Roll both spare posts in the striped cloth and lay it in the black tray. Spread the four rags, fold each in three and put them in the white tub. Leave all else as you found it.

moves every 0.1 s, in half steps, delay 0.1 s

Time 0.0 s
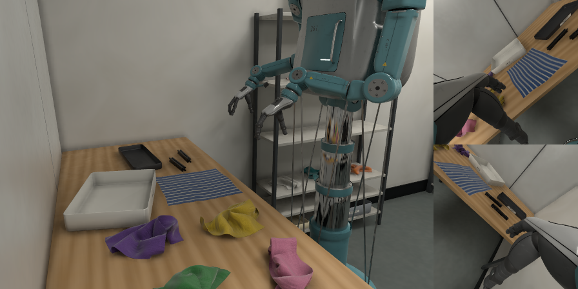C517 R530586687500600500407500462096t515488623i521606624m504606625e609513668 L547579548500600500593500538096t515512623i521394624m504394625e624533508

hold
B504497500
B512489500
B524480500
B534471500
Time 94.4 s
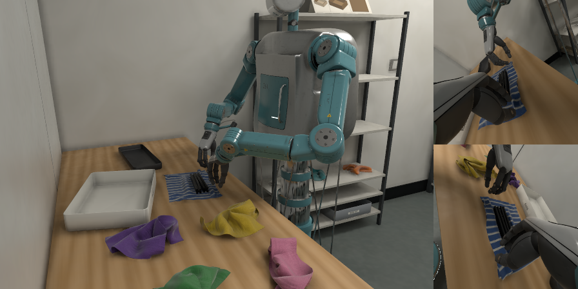C517 R488618578508599508440511421019t515530624i521564625m504564625e519571664 L497618528495600507551509414017t515469624i521437625m504437625e573567473

R511504481508536492500 L510488493
R509506483506534492500 L510488493496498498500t500503500i500497500m500497500
R509508483506532492500 L510490493496500498500
R507510484506532492500 L510490495496500498500t500504500i500497500m500497500
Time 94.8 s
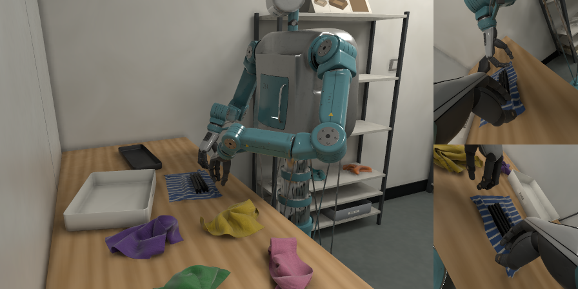C517 R491618575516598510422519440020t515529624i521564625m504564625e523577654 L499615527497600505552506415023t515472624i521434625m504434625e574566472

R507510484506530492500 L510490493498500498500
R507512484506528494500 L510492493498498496500t500503500i500497500m500497500
R507512486506528494500 L510494493496498496500
R507512486504526494500 L510492495t500502500i500498500m500498500
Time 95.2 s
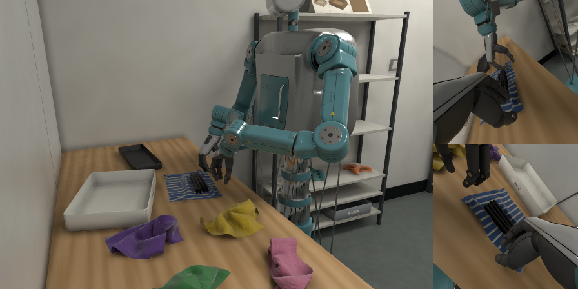C517 R493621571524597509413526459020t515529624i521564625m504564625e526580645 L501613526499600502553503415029t515475624i521431625m504431625e575565470

R505510488504522494500 L508492496498500498500t500502501
R505510490504518496500 L508496496498500498500m500499500
R502512494502512498500 L504498498
R502514498
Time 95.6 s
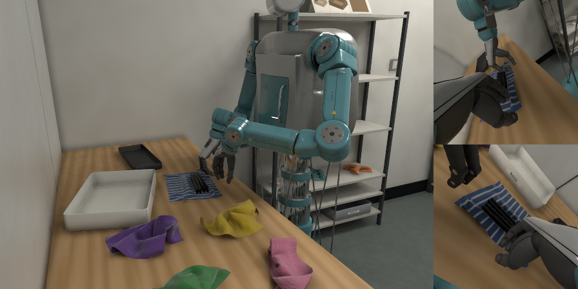C517 R494623568530595508408531475020t515529624i521564625m504564625e529582639 L503612525500600500553500415034t515478624i521429625m504429625e576564469

R500514500
R500514500
R500514500
R502514502
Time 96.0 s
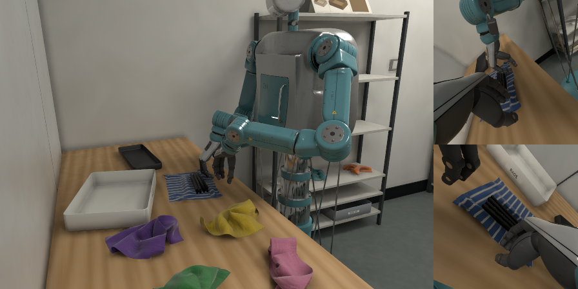C517 R494626568530595507408531477020t515529624i521564625m504564625e529582638 L503612525500600500553500415034t515478625i521429625m504429625e576564469

R506508504
R512502503
R516500503
R518500505
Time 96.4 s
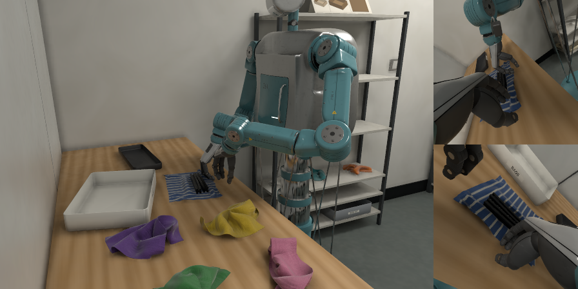C517 R495627569530595507408531477020t515529624i521564625m504564625e531582639 L503612525500600500553500415034t515478625i521429625m504429625e576564469

R520500505
R522500505
R522500505
R520500507
